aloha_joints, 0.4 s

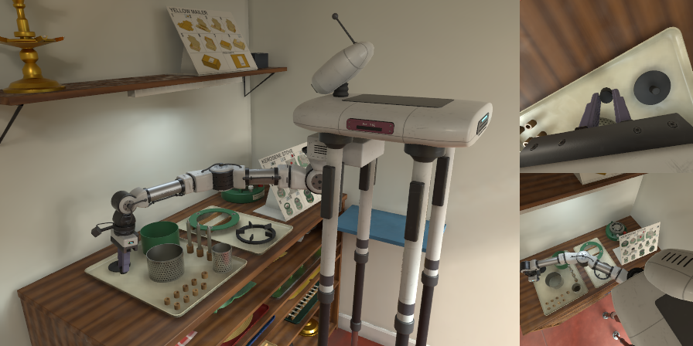R joints -30 91 -93 48 -88 81 1, 648 587 921, 4 13 -99, 97 -22 1, 22. Torso joints 665. Base. Camera -400 1225 1613, 57 -76 -31, -80 -59 -2
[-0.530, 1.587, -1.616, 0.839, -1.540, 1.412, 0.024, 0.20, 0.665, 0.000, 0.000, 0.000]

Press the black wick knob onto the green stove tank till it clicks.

[-0.263, 1.663, -1.597, 1.144, -1.507, 1.481, 0.292, 0.00, 0.664, 0.000, 0.000, 0.000]
